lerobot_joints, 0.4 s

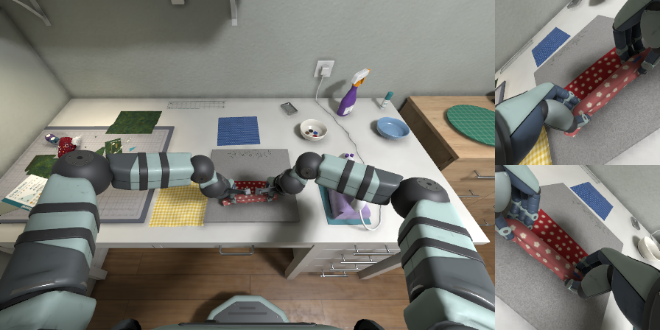R joints 74 32 90 97 60 32 -32, 494 -74 158, -22 18 -96, 98 4 -22, 6, tips 13 28 103, 18 47 105, 3 46 105, -10 44 102. L joints 88 24 69 99 53 27 -12, 486 48 159, -21 -22 -95, -97 -5 22, 5, tips 13 -28 104, 18 -46 105, 3 -46 105, -11 -46 102. Torso joints 809. Base. Head 0 52. Camera 131 0 815, 61 0 -79, 0 -100 0
{"right_j1.pos": 73.5, "right_j2.pos": 31.7, "right_j3.pos": 90.1, "right_j4.pos": 97.3, "right_j5.pos": 60.5, "right_j6.pos": 31.6, "right_j7.pos": -32.2, "right_grip.pos": 7, "right_thumb_x.pos": 13.3, "right_thumb_y.pos": 28.4, "right_thumb_z.pos": 103.2, "right_index_x.pos": 17.7, "right_index_y.pos": 46.9, "right_index_z.pos": 105.1, "right_middle_x.pos": 3.1, "right_middle_y.pos": 46.1, "right_middle_z.pos": 104.7, "right_ring_x.pos": -10.4, "right_ring_y.pos": 44.3, "right_ring_z.pos": 102.0, "left_j1.pos": 87.6, "left_j2.pos": 24.0, "left_j3.pos": 69.2, "left_j4.pos": 99.4, "left_j5.pos": 52.7, "left_j6.pos": 27.3, "left_j7.pos": -11.9, "left_grip.pos": 7, "left_thumb_x.pos": 13.2, "left_thumb_y.pos": -28.1, "left_thumb_z.pos": 104.2, "left_index_x.pos": 18.0, "left_index_y.pos": -46.5, "left_index_z.pos": 104.6, "left_middle_x.pos": 2.8, "left_middle_y.pos": -46.0, "left_middle_z.pos": 105.2, "left_ring_x.pos": -10.8, "left_ring_y.pos": -46.0, "left_ring_z.pos": 101.5, "t1.pos": 808.7, "forward.pos": 0.0, "left.pos": 0.0, "turn_left.pos": 0.0, "pan.pos": 0.0, "tilt.pos": 52.0}

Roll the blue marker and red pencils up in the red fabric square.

{"right_j1.pos": 75.0, "right_j2.pos": 27.5, "right_j3.pos": 93.0, "right_j4.pos": 87.7, "right_j5.pos": 68.0, "right_j6.pos": 21.3, "right_j7.pos": -33.1, "right_grip.pos": 0, "right_thumb_x.pos": 14.4, "right_thumb_y.pos": 42.4, "right_thumb_z.pos": 98.2, "right_index_x.pos": 17.1, "right_index_y.pos": 37.7, "right_index_z.pos": 101.9, "right_middle_x.pos": 3.7, "right_middle_y.pos": 41.7, "right_middle_z.pos": 102.5, "right_ring_x.pos": -10.1, "right_ring_y.pos": 42.3, "right_ring_z.pos": 101.2, "left_j1.pos": 88.6, "left_j2.pos": 21.9, "left_j3.pos": 71.0, "left_j4.pos": 91.3, "left_j5.pos": 56.3, "left_j6.pos": 13.7, "left_j7.pos": -13.8, "left_grip.pos": 0, "left_thumb_x.pos": 14.2, "left_thumb_y.pos": -40.1, "left_thumb_z.pos": 100.2, "left_index_x.pos": 17.1, "left_index_y.pos": -41.5, "left_index_z.pos": 102.6, "left_middle_x.pos": 3.7, "left_middle_y.pos": -40.8, "left_middle_z.pos": 102.7, "left_ring_x.pos": -9.8, "left_ring_y.pos": -46.0, "left_ring_z.pos": 101.5, "t1.pos": 809.0, "forward.pos": 0.0, "left.pos": 0.0, "turn_left.pos": 0.0, "pan.pos": 0.0, "tilt.pos": 52.0}
